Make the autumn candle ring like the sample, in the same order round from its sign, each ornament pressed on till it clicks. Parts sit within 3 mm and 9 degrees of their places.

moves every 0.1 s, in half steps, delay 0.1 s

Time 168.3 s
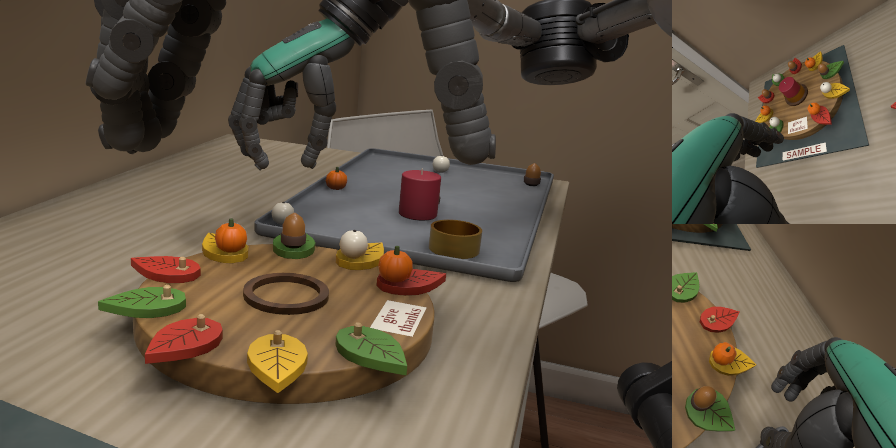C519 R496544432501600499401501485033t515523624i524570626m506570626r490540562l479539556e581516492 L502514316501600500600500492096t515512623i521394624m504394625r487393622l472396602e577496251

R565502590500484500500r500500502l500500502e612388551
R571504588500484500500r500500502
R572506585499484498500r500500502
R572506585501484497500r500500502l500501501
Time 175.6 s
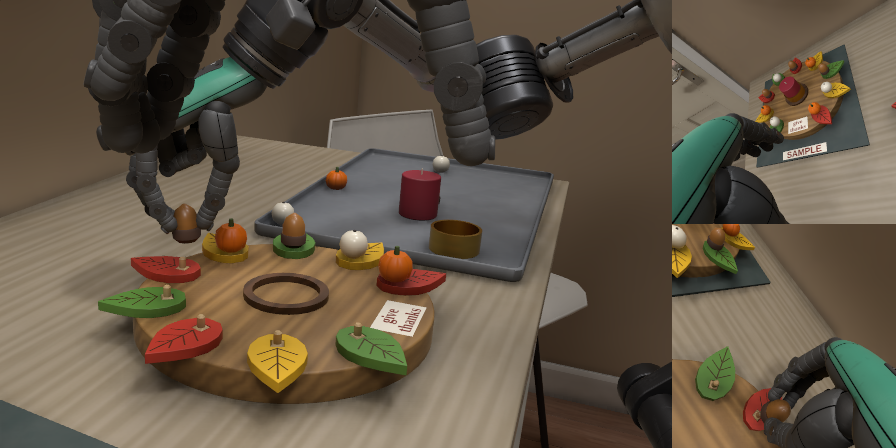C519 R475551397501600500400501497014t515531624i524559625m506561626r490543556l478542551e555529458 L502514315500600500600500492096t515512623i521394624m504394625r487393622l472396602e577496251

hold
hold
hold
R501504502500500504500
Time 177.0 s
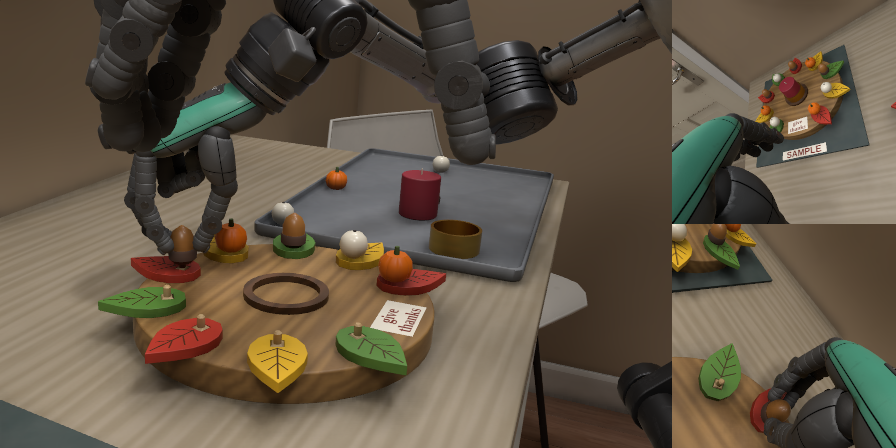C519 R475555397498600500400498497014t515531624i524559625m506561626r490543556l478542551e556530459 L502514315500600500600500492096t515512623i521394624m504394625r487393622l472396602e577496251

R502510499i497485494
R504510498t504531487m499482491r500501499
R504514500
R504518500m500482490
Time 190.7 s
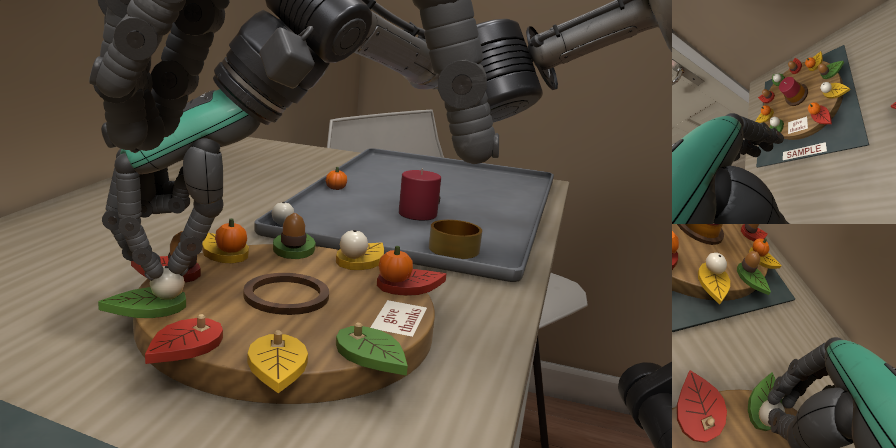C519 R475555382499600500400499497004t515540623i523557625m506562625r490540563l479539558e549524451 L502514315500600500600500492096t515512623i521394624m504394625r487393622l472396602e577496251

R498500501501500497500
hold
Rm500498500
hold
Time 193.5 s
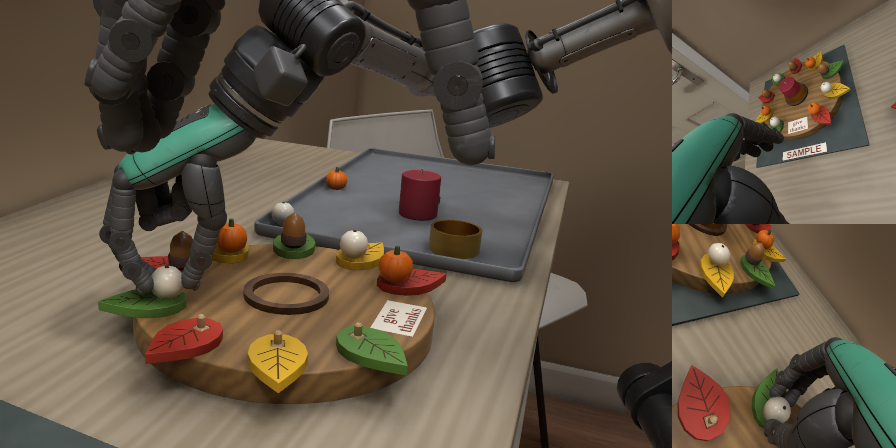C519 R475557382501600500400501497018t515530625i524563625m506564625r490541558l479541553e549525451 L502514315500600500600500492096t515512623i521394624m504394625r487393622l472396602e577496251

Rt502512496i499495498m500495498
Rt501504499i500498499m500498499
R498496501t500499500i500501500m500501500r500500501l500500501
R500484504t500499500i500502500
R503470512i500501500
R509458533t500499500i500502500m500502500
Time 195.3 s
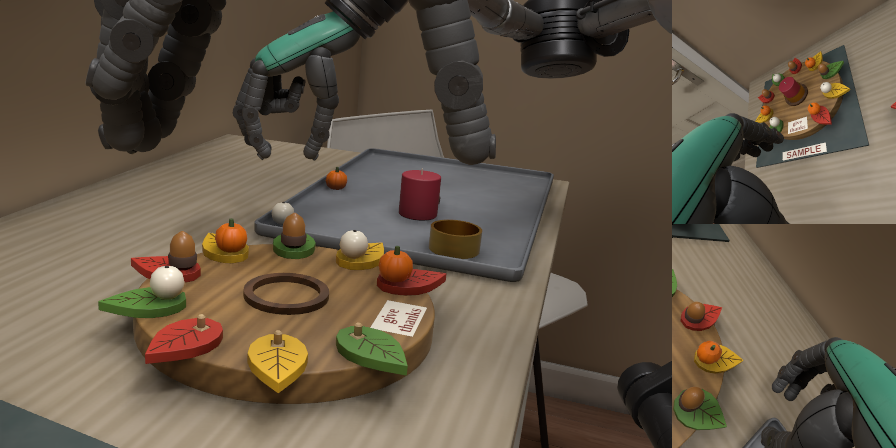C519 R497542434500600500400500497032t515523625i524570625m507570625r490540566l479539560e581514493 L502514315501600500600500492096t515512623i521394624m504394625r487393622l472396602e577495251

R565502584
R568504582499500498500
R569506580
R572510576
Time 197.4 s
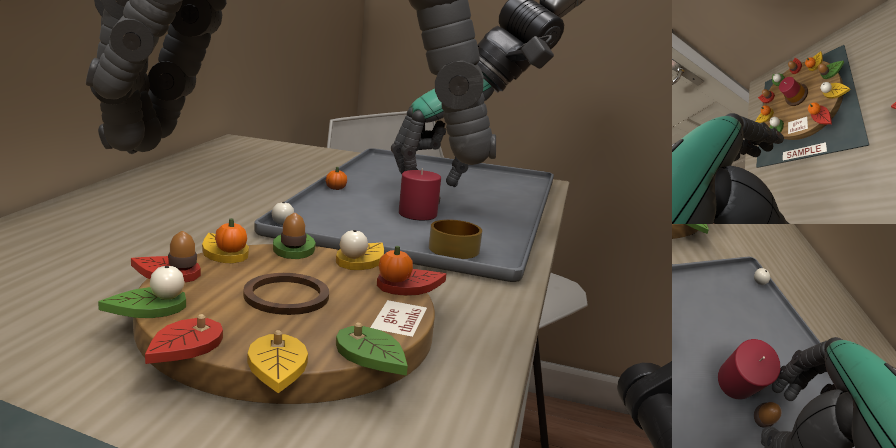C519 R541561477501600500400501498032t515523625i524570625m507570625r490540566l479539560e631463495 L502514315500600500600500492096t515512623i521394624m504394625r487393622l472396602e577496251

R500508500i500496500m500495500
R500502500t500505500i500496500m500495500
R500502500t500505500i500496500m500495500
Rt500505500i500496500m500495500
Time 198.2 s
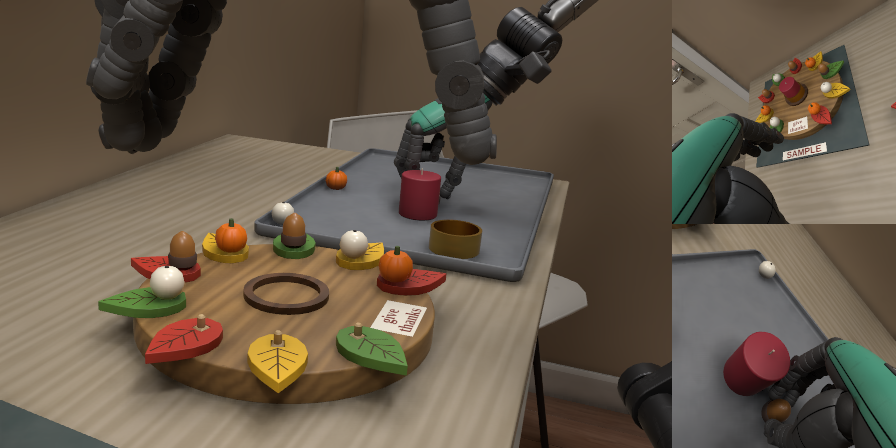C519 R540564477501600500400501498017t515530624i524561626m506563626r490540566l479539560e630466496 L502514315500600500600500492096t515512623i521394624m504394625r487393622l472396602e577496251

Rt501511498i499498499m500495499r500500497l500500497
R501498502t501509498l501500497
R500486500t501509498i499496499m500495498r500500497
R500468500r500500497l501501498
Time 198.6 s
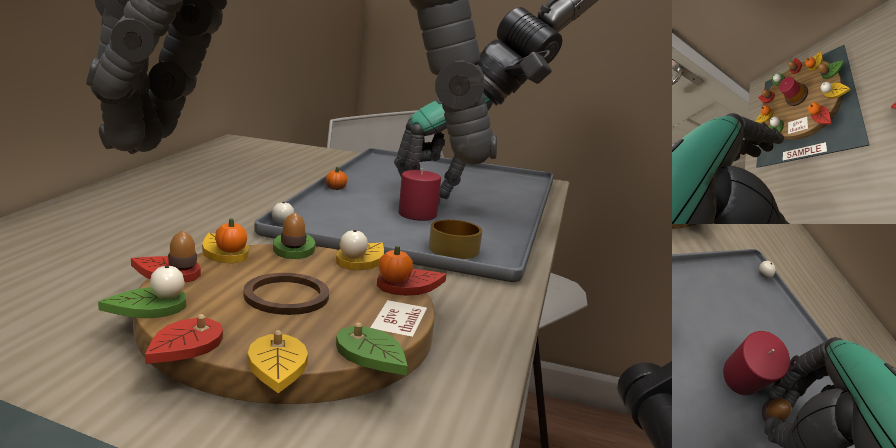C519 R541564477501600500400501498015t515532624i524562626m506563626r490540563l479539557e630466496 L502514315500600500600500492096t515512623i521394624m504394625r487393622l472396602e577496251

R497442499l501500498e512456478
R491424495r500500497l500500498
R467420483m500494498r500500497l500500498
R440430470t501509497i499496498l500500498
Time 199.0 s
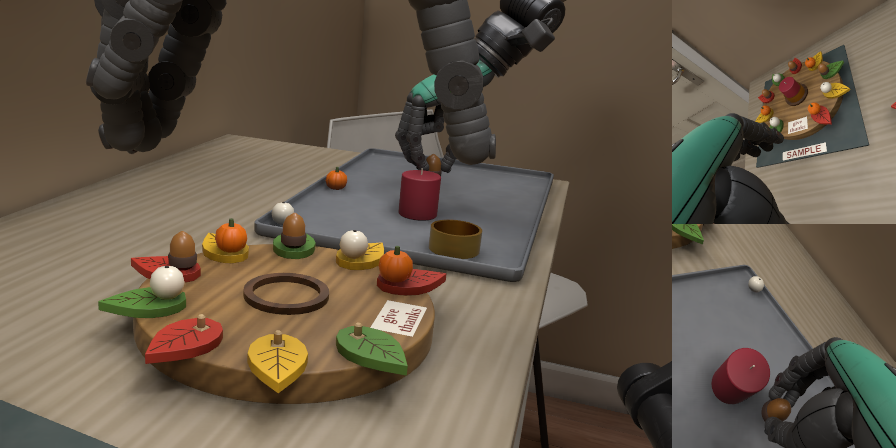C519 R540553477501600500400501498015t515532624i524561626m506562626r490540560l479539555e632457492 L502514316500600500600500492096t515512623i521394624m504394625r487393622l472396602e577496251

R419450462r500501498l500501498
R413466456t501510497r500501498l500501498
R410478448
R411484441m500494497r500501499l500501499
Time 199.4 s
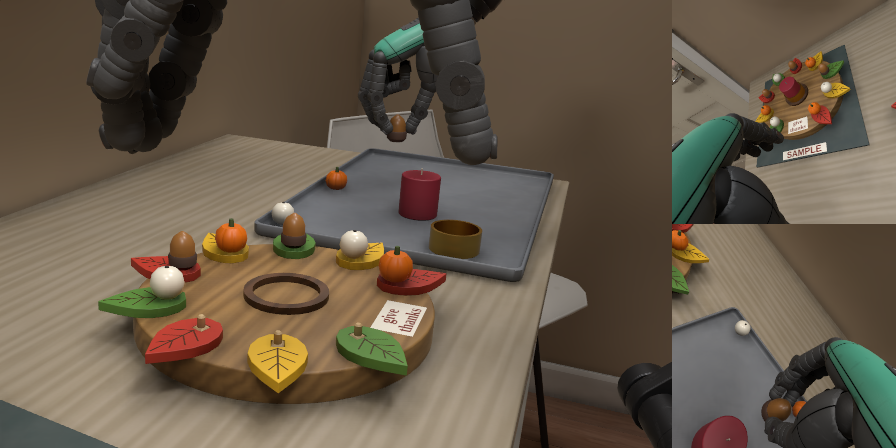C519 R525541468501600500400501497015t515532624i524561625m506562626r490541557l479540552e623464497 L502514315500600500600500492096t515512623i521394624m504394625r487393622l472396602e577496251

R417488439t500511497i499495499
R422492437m499493497r499502499e398672499
R425496429e389652472
R427496418t501511497e383616453
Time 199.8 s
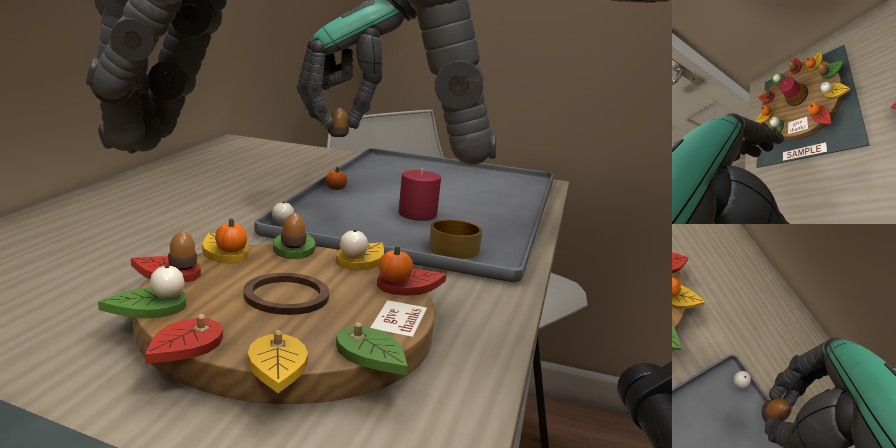C519 R507539456502600499400502498015t515532624i524561625m506562625r490542556l478541551e603496503 L502514316500600500600500492096t515512623i521394624m504394625r487393622l472396602e577496251

R433500411m500493497
R439502409
R448504405
R455504402
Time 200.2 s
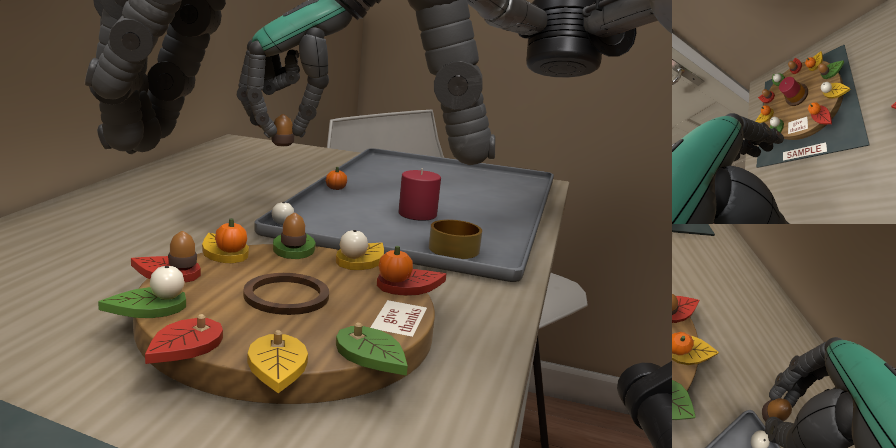C519 R492538438502600500400502497015t515532624i523561625m506562625r490543556l478541551e579516491 L502514315500600500600500492096t515512623i521394624m504394625r487393622l472396602e577496251

R463506400
R469510398
R477512397
R485512396
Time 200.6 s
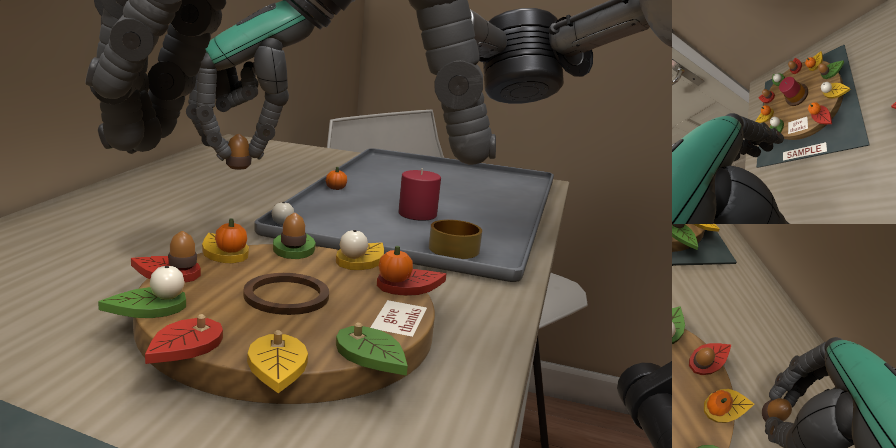C519 R484540417502600500400502497015t515532624i523561625m506562625r490543556l478541551e563522476 L502514315500600500600500492096t515512623i521394624m504394625r487393622l472396602e577496251

R492514395e455506432
R496516396e461504432
R502518395e467508429
R507522396e473510429
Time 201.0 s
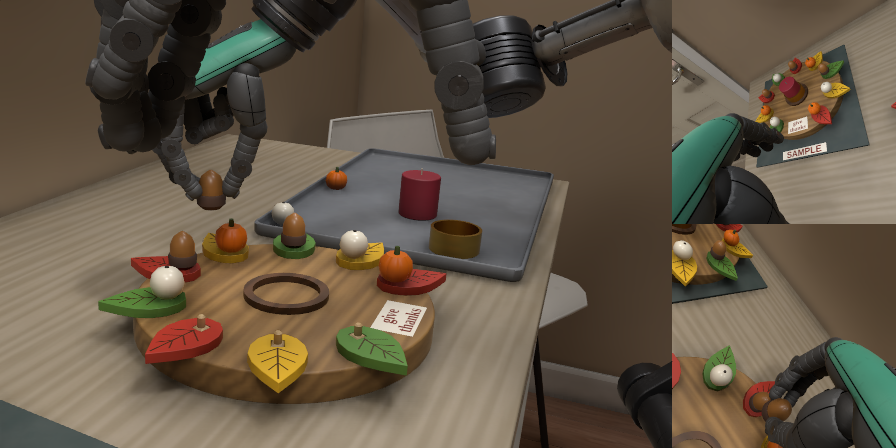C519 R481543395502600500400502497015t515532624i523561625m506562625r490543556l478541551e553524461 L502514315500600500600500492096t515512623i521394624m504394625r487393622l472396602e577496251

R511528405e482510434
R512530419e488508444
R511530443e493502466
R507528469e497502486
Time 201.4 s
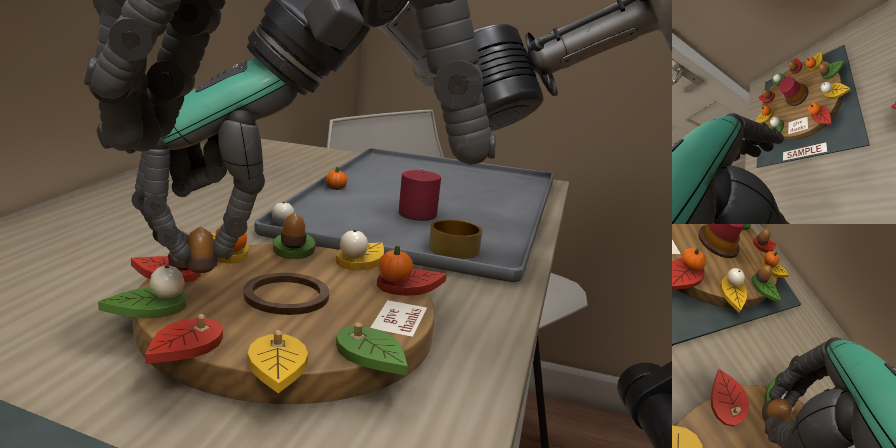C519 R483549374501600500400502497015t515532624i523561625m506562625r490543556l478541551e548526446 L502514315500600500600500492096t515512623i521394624m504394625r487393622l472396602e577496251

R502516488
hold
hold
hold
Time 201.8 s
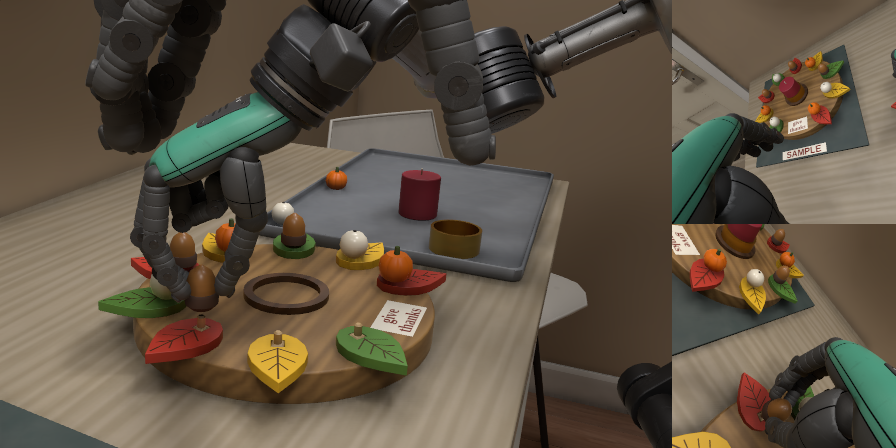C519 R484553370501600500400501497015t515532624i523561625m506562625r490543556l478541551e547526444 L502514315500600500600500492096t515512623i521394624m504394625r487393622l472396602e577496251

R502502499501500502500
R501506497502500504500
R501510497503500503500
R502510499t500510497m500492496
R500508500
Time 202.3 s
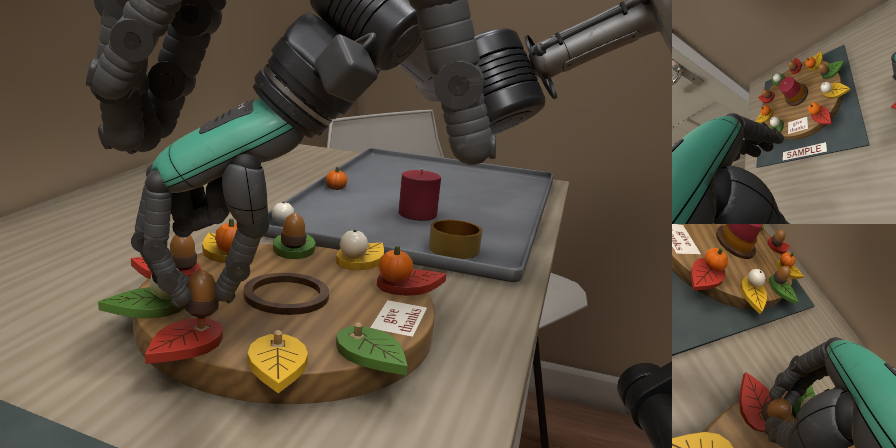C519 R484554370499600501400499497015t515532624i523561625m506562625r490543556l478541551e548526444 L502514315500600500600500492096t515512623i521394624m504394625r487393622l472396602e577496251

R500504500
hold
hold
hold
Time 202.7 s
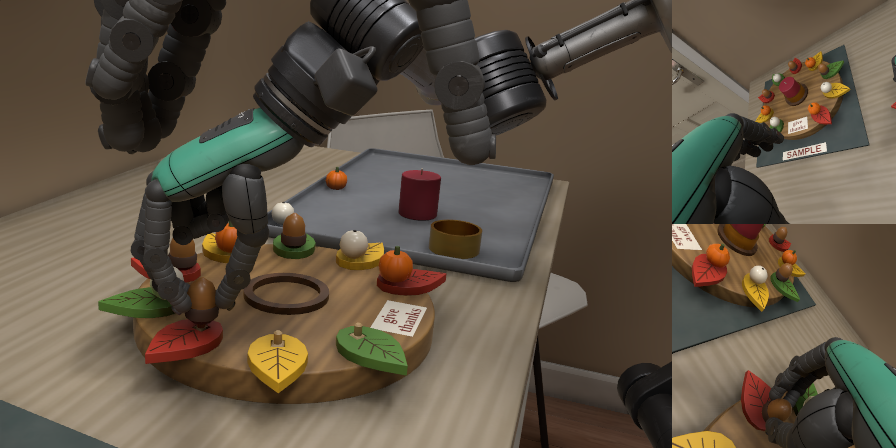C519 R484556370499600502400499497015t514532624i523561625m506562625r490543556l478541551e548527444 L502514315500600500600500492096t515512623i521394624m504394625r487393622l472396602e577496251

R500502500t501518494i499492497m500489495r500500501
R500506500t503528489i498487495m499484492
R503510501t504531487i498486494m499483491
R503510501i498487495m499482491r500501499
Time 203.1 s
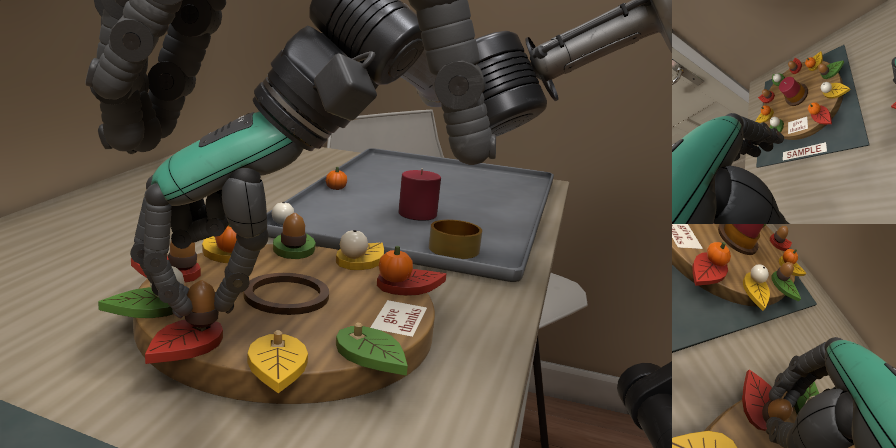C519 R484556370499600502400499497013t514533624i524560625m506562625r490542557l478541551e548527444 L502514315500600500600500492096t515512623i521394624m504394625r487393622l472396602e577496251

R503510501t504529488
R504516500500500500500
R504520500
R504524500
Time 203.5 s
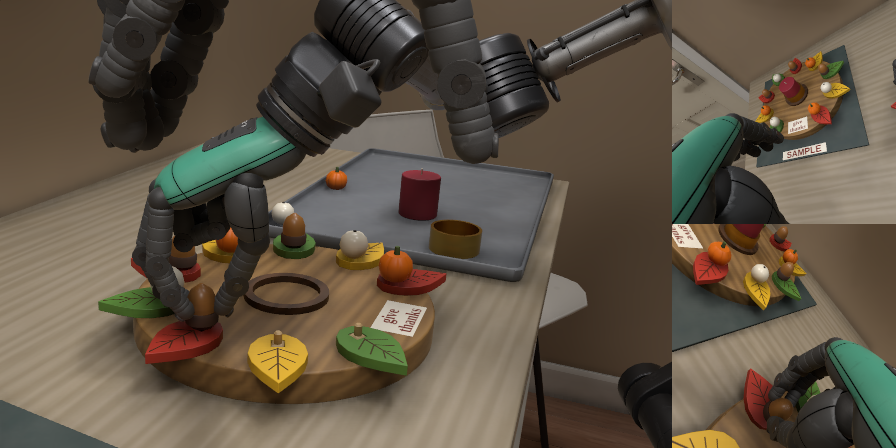C519 R484557370498600501400498497012t514534624i524559624m505563625r490543556l478541551e548528444 L502514315500600500600500492096t515512623i521394624m504394625r487393622l472396602e577496251

R507528501
R498498501499500498500t505530487i497487495m500483493
R498498501501500497500
hold
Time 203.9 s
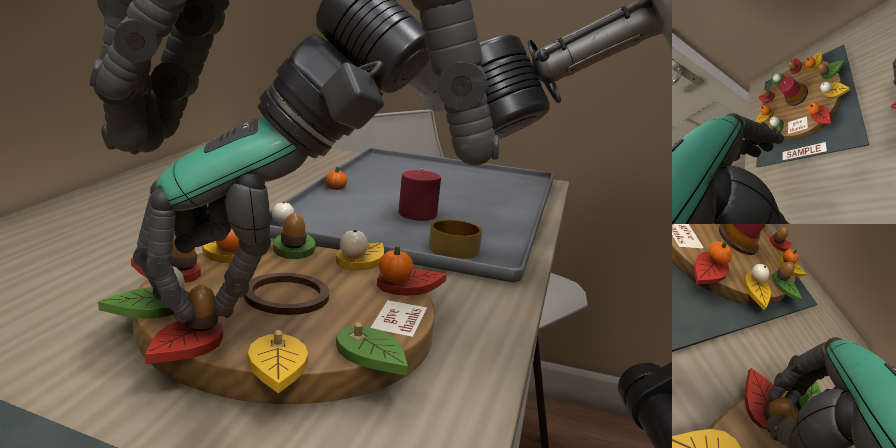C519 R484557370498600501400498497012t514534624i524560625m505563626r490543556l478541551e549528444 L502514315501600500600499492096t515512623i521394624m504394625r487393622l472396602e577496251

hold
hold
hold
R498498501499500498500t504528488i497488495m500484492
R498496501t504524491i498490497m500486494
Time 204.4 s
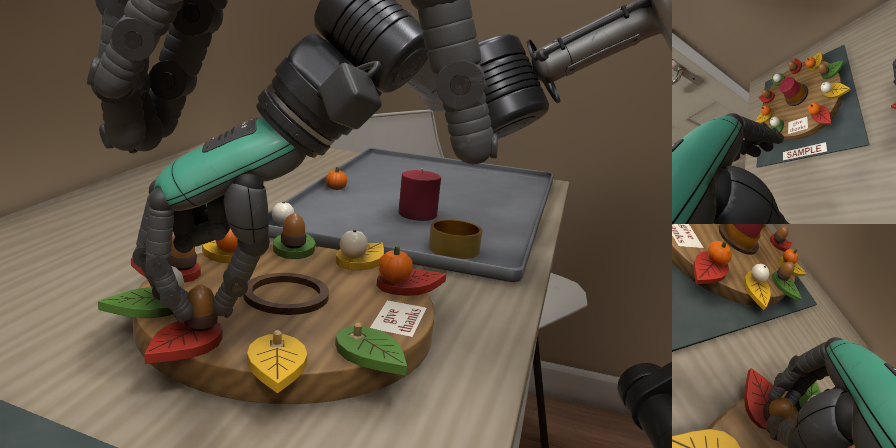C519 R484557370498600502400498497012t514534624i524560625m505563626r490543556l478541551e549528444 L502514315500600500600500492096t515512623i521394624m504394625r487393622l472396602e577496251

Rt503521492i498491497m500488494
Rt503519493i498492497m500489495
Rt503517494i498493498
Rt502516495i499494498m501490496
Rt502512496i499495498m501493497
Rt500504499i500498499m500498499
R500496500t499500500i500501500m499500500
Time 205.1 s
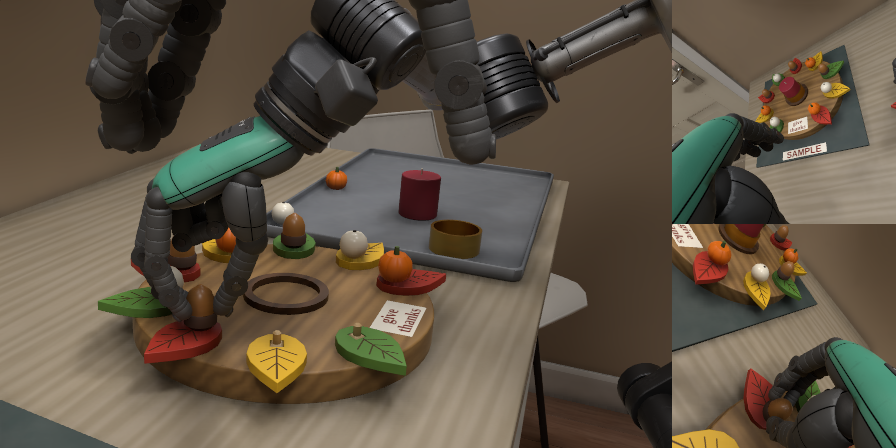C519 R484557370499600502400499497014t514533624i524560625m506563626r490543556l478541551e548528444 L502514315500600500600500492096t515512623i521394624m504394625r487393622l472396602e577496251

R501484502t500499500i500501500m499502500
R501466508500498500500t500501500m500501500
R507452527500492500500t500500499i499501500m500501500
R512446549500486500500t500495500i500505500m500504500r500499502l500499502
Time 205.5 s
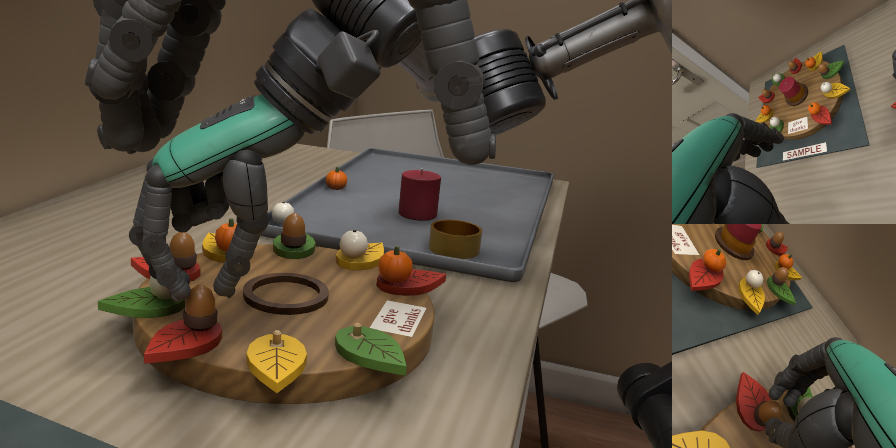C519 R484552371499600501400499496016t514532624i524561625m505565626r490543556l478541551e548527444 L502514315500600500600500492096t515512623i521394624m504394625r487393622l472396602e577496251

R514456576500478500500t501489500i500511500m500510499r500498506l500499503
R519470594499472498500t501490500m501508499r500499504l501497504
R521486604499470498500r500497504l501499505e549488603
R522494606499470498500i500502500r500498504
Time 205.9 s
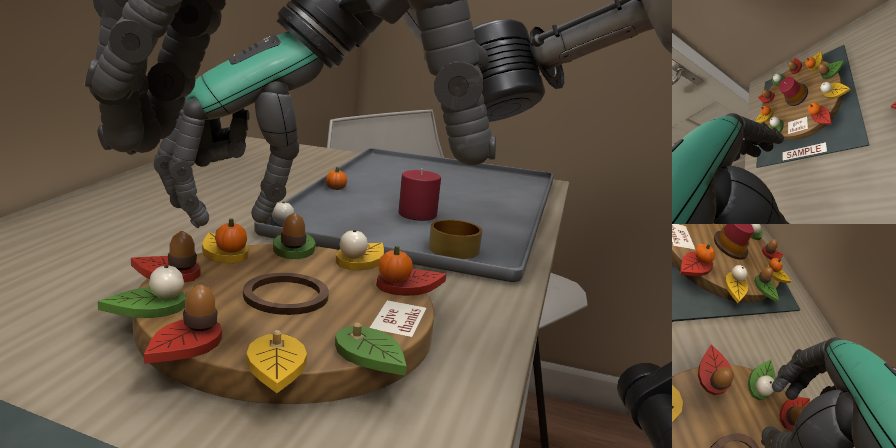C519 R487544388498600501402499479035t515522624i524572625m506573625r490541561l478539555e552525459 L502514315501600500600500492096t515512623i521394624m504394625r487393622l472396602e577496251

R522498606501470497500l500501503
R522502606501470497500l500500502
R521504604499470498500r500501502
R521508604499470498500
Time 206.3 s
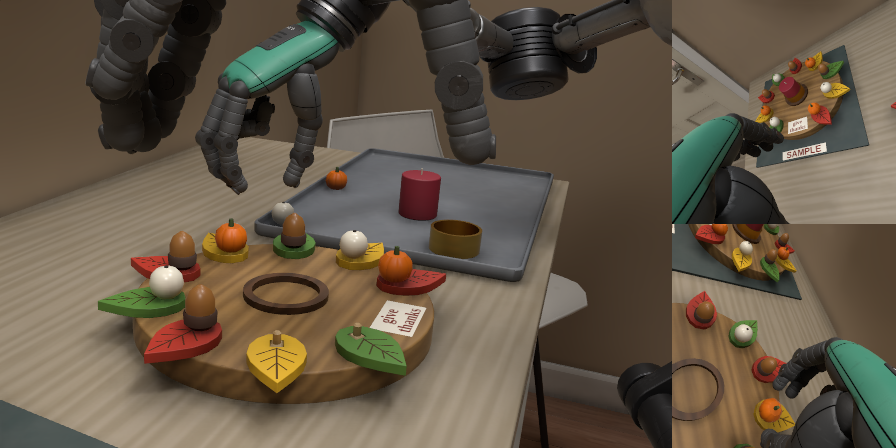C519 R492544410499600501410500457037t515521624i524573625m506574625r490539565l478539559e566521480 L502514315500600500600500492096t515512623i521394624m504394625r487393622l472396602e577496251

R522510606499470498500
R522510606500470500500
R521510604500470500500
R521512604501470497500
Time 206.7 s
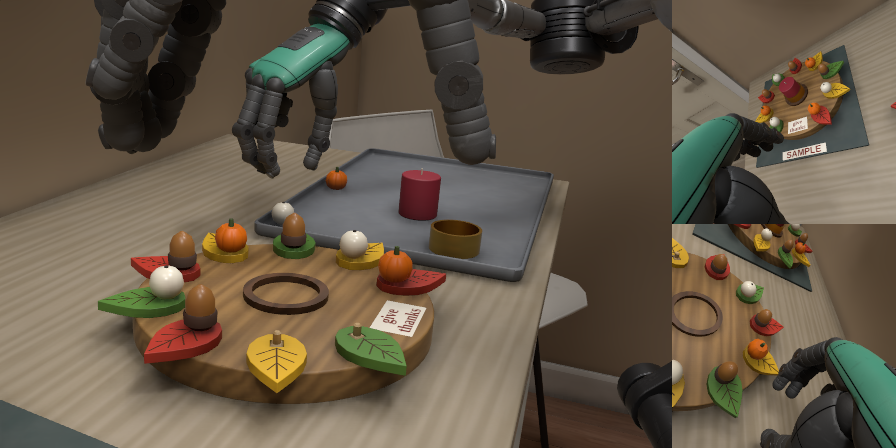C519 R497545432499600500421499438037t515521624i524573625m506574625r490540566l478539559e582514493 L502514315500600500600500492096t515512623i521394624m504394625r487393622l472396602e577496251

R521514604501470497500
R521516604499470498500
R521518604499468498500
R520518602500468500500
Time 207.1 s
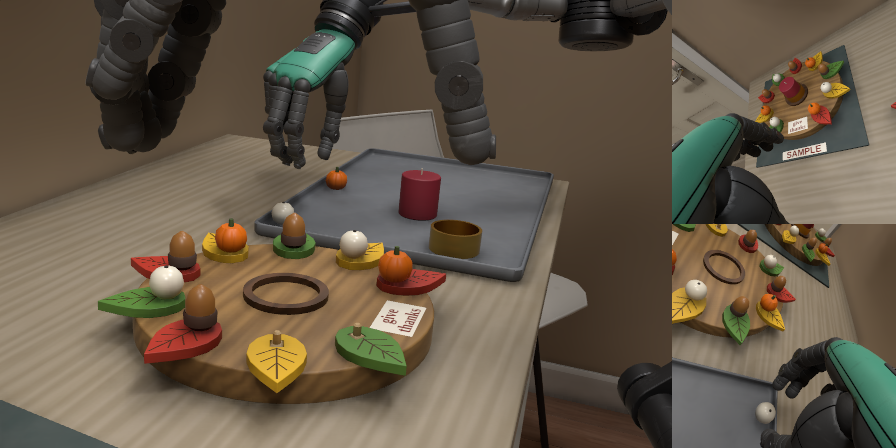C519 R501548455500600499437499422037t515521624i524573625m506574625r490540566l478539559e593507499 L502514315500600500600500492096t515512623i521394624m504394625r487393622l472396602e577496251

R520518602502470499500
R520520602502470499500
R521522597502470499500
R519524589502472499500
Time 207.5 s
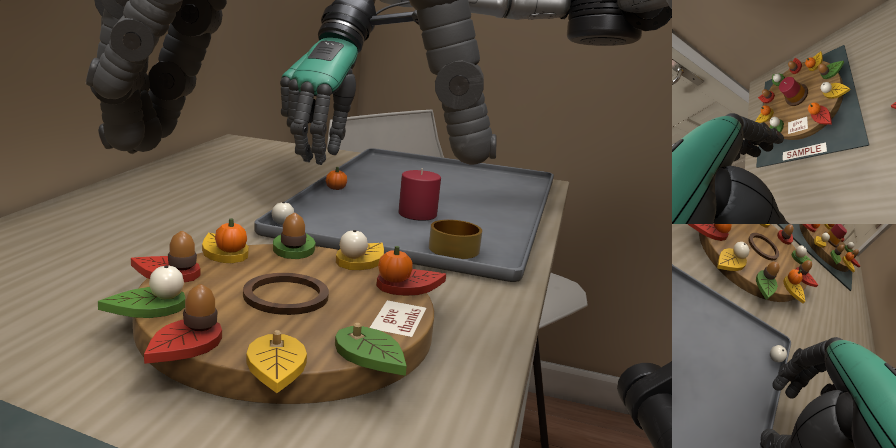C519 R505552476500600498456498410037t515521624i524573625m506574625r490540566l478539559e596506500 L502514315500600500600500492096t515512623i521394624m504394625r487393622l472396602e577496251

R514518570501478497500
R508514546501486497500
R505508522
hold
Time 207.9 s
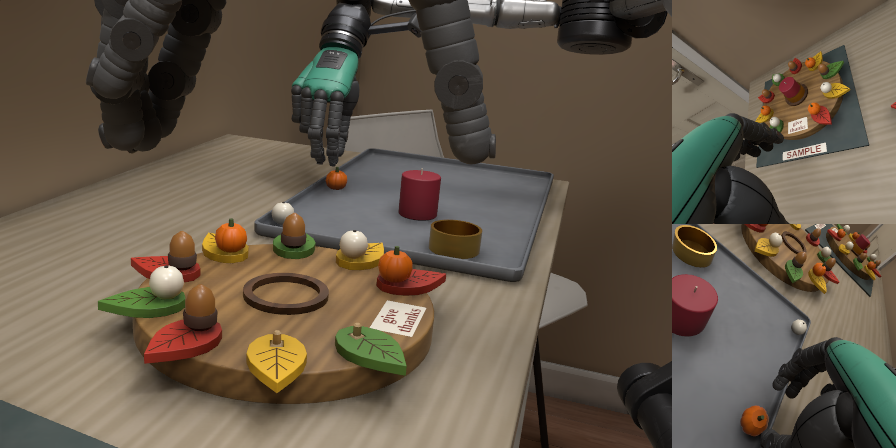C519 R508556490501600498469498405037t515521624i524573625m506574625r490540566l478539559e593508499 L502514316500600500600500492096t515512623i521394624m504394625r487393622l472396602e577496251

hold
hold
hold
hold
R505514502e505494502
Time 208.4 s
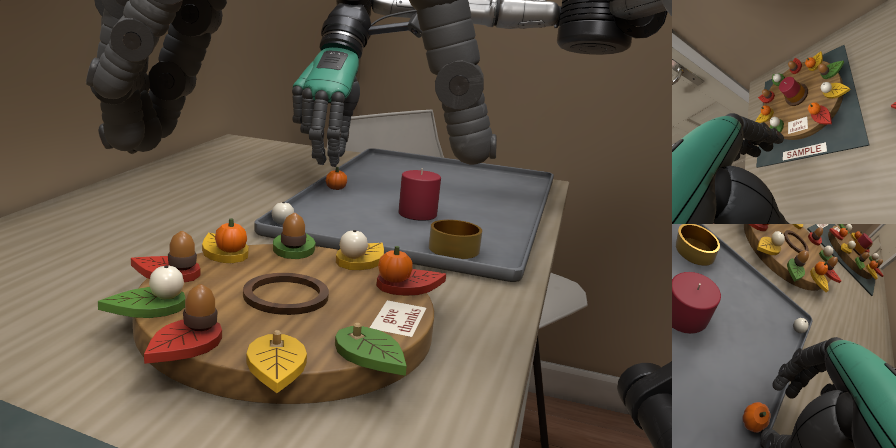C519 R508556490501600499469499405037t515521624i524573625m506574625r490540566l478539559e593508499 L502514315500600500600500492096t515512623i521394624m504394625r487393622l472396602e577496251

R512528504
R510534503
R504532500t500502500i500498500m500498500
R500522500t500504500i500496500m500496500
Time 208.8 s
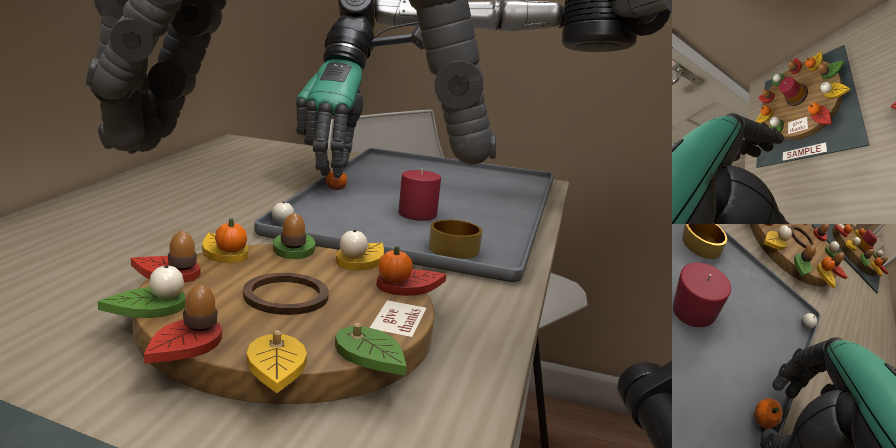C519 R510561490501600499469499405037t515521624i524573625m506574625r490540566l478539559e594508499 L502514315500600500600500492096t515512623i521394624m504394625r487393622l472396602e577496251

Rm500496500
R500502500t500503500i500496500m500496500
Rt500503500i500496500m500496500
Ri500496500m500496500
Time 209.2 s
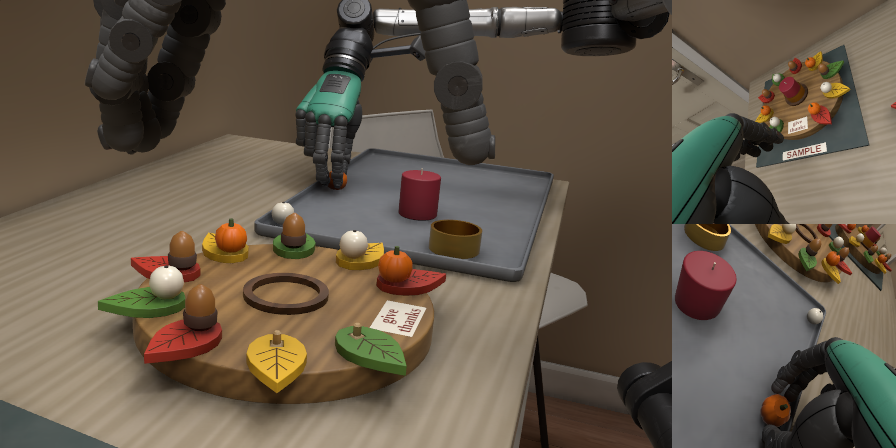C519 R510564490501600499469499405029t515525624i524568625m506569625r490540566l478539559e594509499 L502514315500600500600500492096t515512623i521394624m504394625r487393622l472396602e577496251

Rt500503500i500496500m500496500
Rt500498500i500501500m500496500
Rt501500500i499500500m500501500
Rt501506499i499497499m500499499r500500499
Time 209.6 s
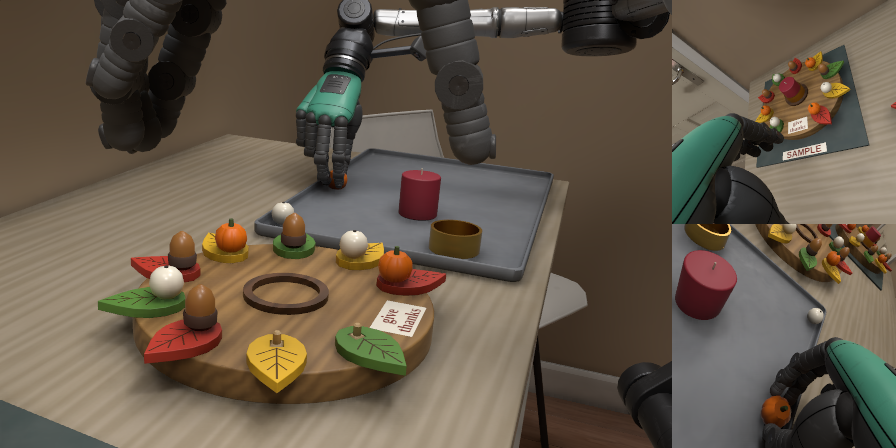C519 R510564490501600499469499405025t515525624i524565625m506565625r490540566l478539559e594509499 L502514315500600500600500492096t515512623i521394624m504394625r487393622l472396602e577496251

Rt501512498i499495499m500497499r500500497l501500497
R500498500t500507499i500496499m500497499
R501488491t500507499m500496499r500500497
R498474479500504500500t500508498i499495499r500500497l501501498
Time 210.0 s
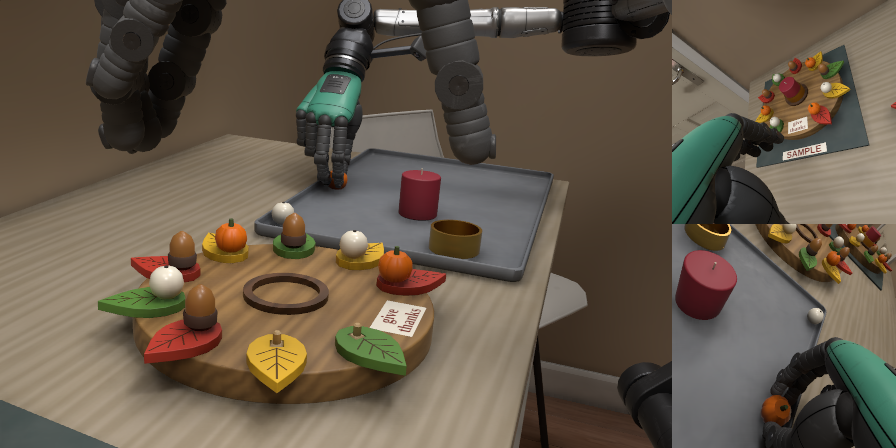C519 R510564490501600499469499405023t515527624i524565625m506565625r490540563l479539557e594509499 L502514315500600500600500492096t515512623i521394624m504394625r487393622l472396602e577496251

R496464454500510500500t501510498i499494499m500495499l501501498
R494462429500518500500r500500497l500500498
R492464408498522501500i499494499m500494498l500500498
R490468398498524501500t501511497i499493498r500501497l500500498
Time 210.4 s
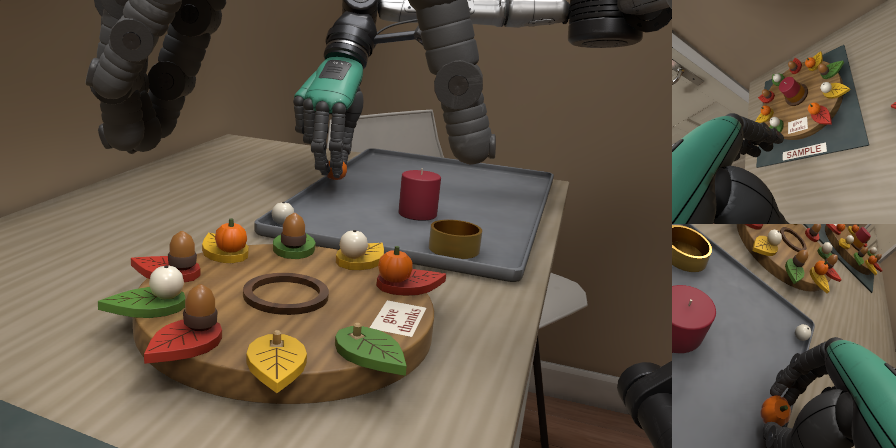C519 R509558481501600499462500408023t515527624i524565625m506565625r490540560l479540554e597506500 L502514316500600500600500492096t515512623i521394624m504394625r487393622l472396602e577496251

R491474393500526500500t501513497m499493498l500501498
R490478392500526500500t502514496i499493498m499493497r500501498
R490478392498526501500l500501499
R490478392498526501500r499501499l500501499e478512494
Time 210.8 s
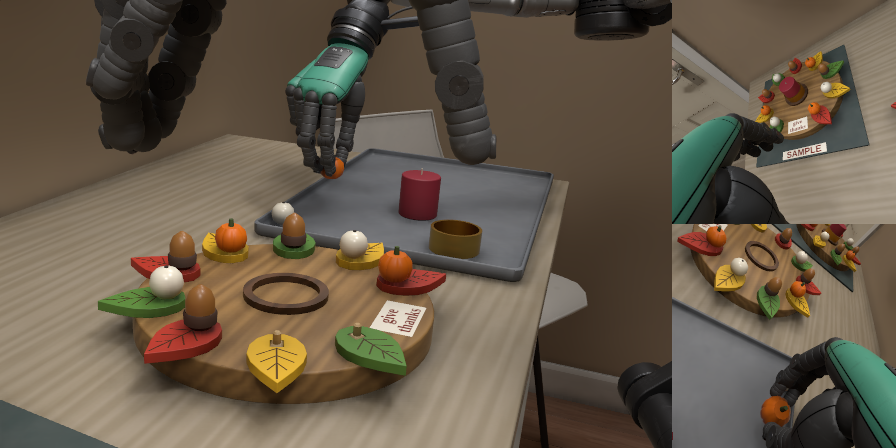C519 R507552459501600500446501416022t515527624i524564625m506564625r490541557l479541552e598504501 L502514315500600500600500492096t515512623i521394624m504394625r487393622l472396602e577496251

R490482392498526501500t501514496m500494498
R490484392498526501500
R492484391500526500500i499493498r500501499
R490486392500528500500
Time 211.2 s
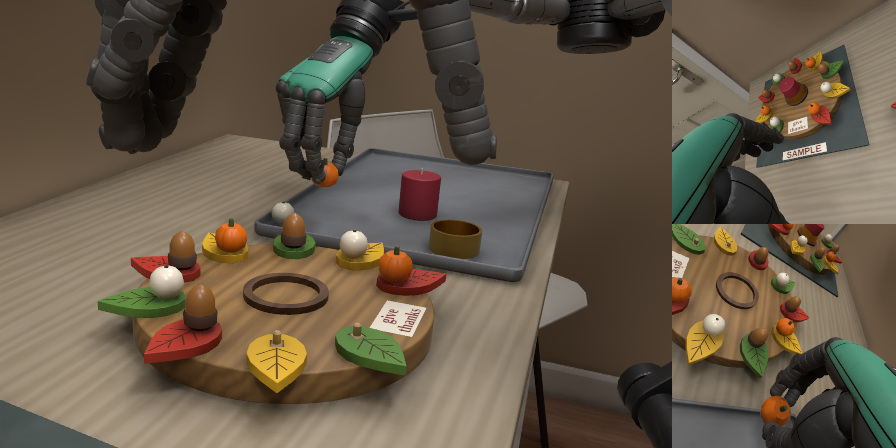C519 R505548436501600500431501428022t515527624i524564625m506564625r490542557l478542551e591509498 L502514315500600500600500492096t515512623i521394624m504394625r487393622l472396602e577496251

R489488390498528501500
R489488390498526501500
R490490392500526500500
R490492392500526500500
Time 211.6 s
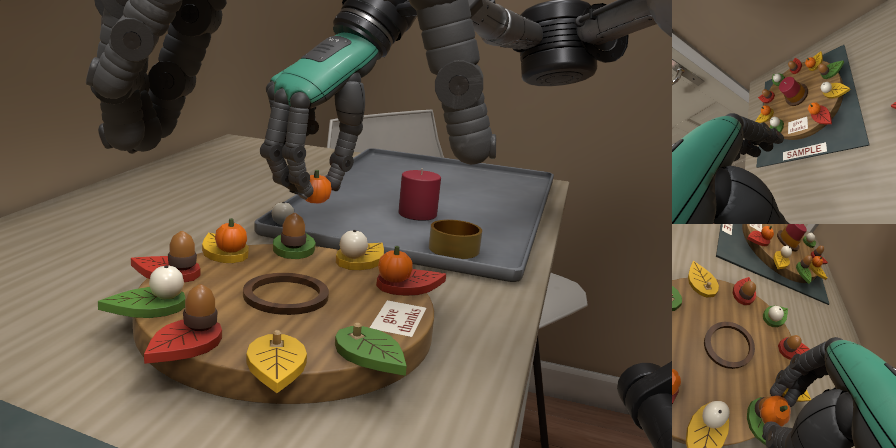C519 R503546413501600500418501443022t515527624i524564625m506564625r490542556l478542551e576519488 L502514315500600500600500492096t515512623i521394624m504394625r487393622l472396602e577496251

R491496389500526500500
R491498389501528502500
R492502391501528502500e434514404
R491508393500526500500e443508402
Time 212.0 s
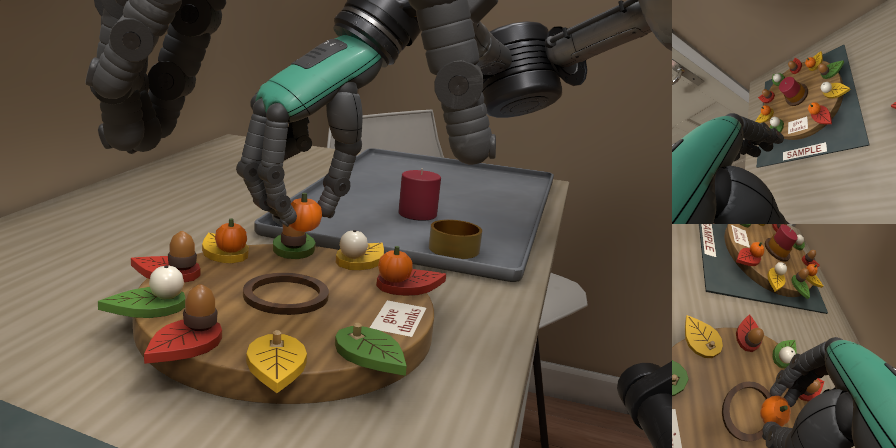C519 R500545389501600500408501461022t515527624i524564625m506564625r490542556l478542551e560526470 L502514315500600500600500492096t515512623i521394624m504394625r487393622l472396602e577496251

R490520402498522501500e458510409
R494532416501520502500
R496536448501512502500
R499532477498506501500
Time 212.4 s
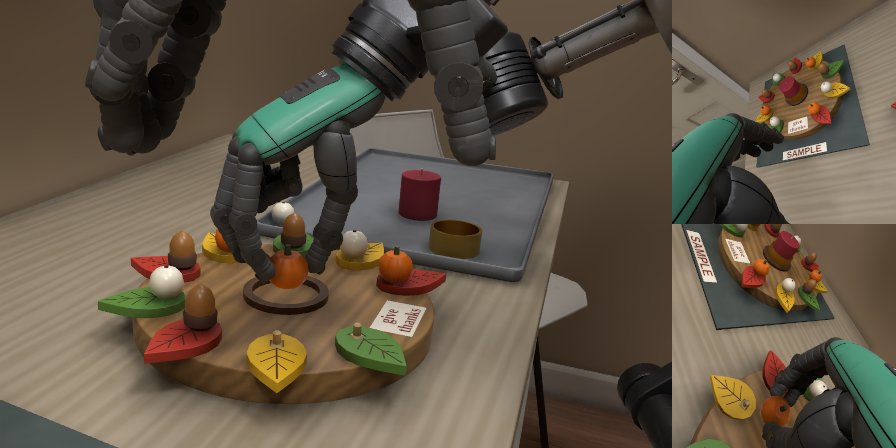C519 R498549368501600501403501478022t515527624i524564625m506564625r490542556l478542551e550528450 L502514315501600500600499492096t515512623i521394624m504394625r487393622l472396602e577496251

R500520496
R501508502500500500500
hold
R500498500
